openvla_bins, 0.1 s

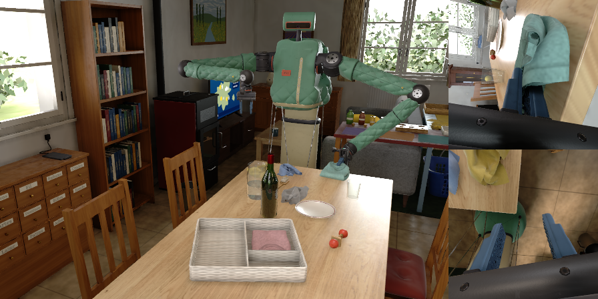R 133 -231 2282, 0 95 30, -100 -3 10, 49. L 688 95 2250, -56 48 -67, 15 86 49, 5. Base. Camera 811, 0 -95 -30

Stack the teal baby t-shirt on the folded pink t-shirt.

128 128 128 128 128 128 114 127 123 124 136 129 123 4 128 128 128
